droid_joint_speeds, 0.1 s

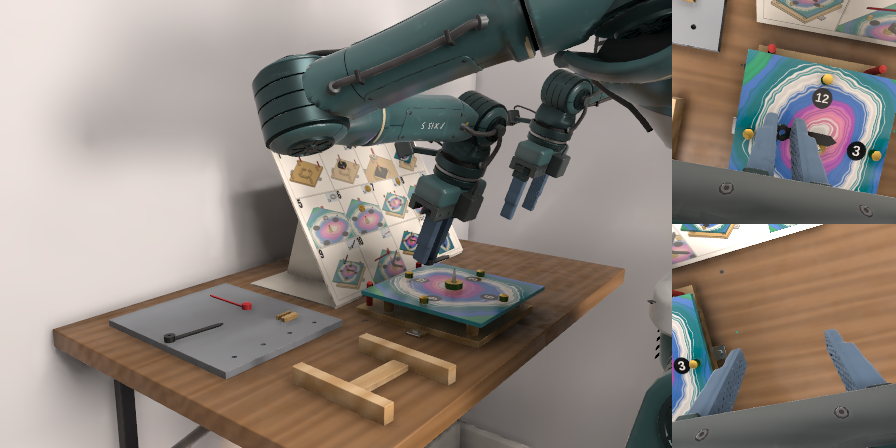R joints 76 65 -101 135 -130 73 74, 366 -229 133, 32 0 -95, 6 -100 2, 76. L joints 67 24 -97 119 -136 90 99, 370 39 105, 35 1 -94, 2 -100 -1, 14. Torso joints 484. Base. Camera -147 773 354, 67 -71 -23, -72 -69 0

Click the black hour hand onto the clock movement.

[0.00, 0.00, 0.00, 0.00, 0.00, 0.00, 0.00, 0.31, -0.12, -0.48, 0.00, -0.12, -0.11, 0.27, 0.39, 1.00, 0.000, 0.000, 0.000, 0.00]
